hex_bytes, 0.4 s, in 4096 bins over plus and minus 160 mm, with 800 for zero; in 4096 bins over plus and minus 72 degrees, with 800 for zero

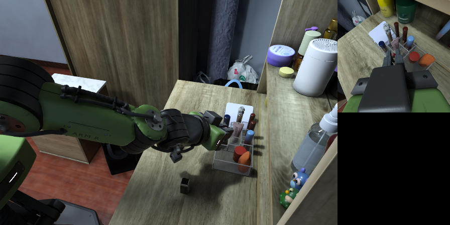R 135 451 420, 65 57 50, 61 0 -79, 12. Camera 516, -2 67 74, 100 3 0

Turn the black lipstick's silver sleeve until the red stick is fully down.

8007F680078D7FE853E4D
